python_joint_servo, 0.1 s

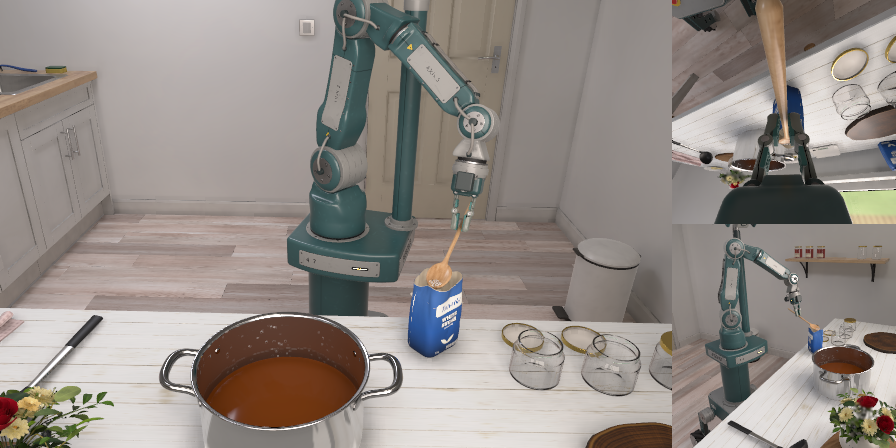R joints -64 3 124 -22 50 86, 242 324 192, 30 -4 -95, 15 99 0, 9. Base. Camera 1251 371 647, -87 -26 -42, -30 96 1
arm.servo_j([-1.115, 0.058, 2.158, -0.387, 0.865, 1.508])
arm.gripper.move(0.009)
base.move(0.000, 0.000, 0.000)

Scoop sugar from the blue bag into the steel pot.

arm.servo_j([-1.006, 0.065, 2.064, -0.148, 0.964, 1.236])
arm.gripper.move(0.000)
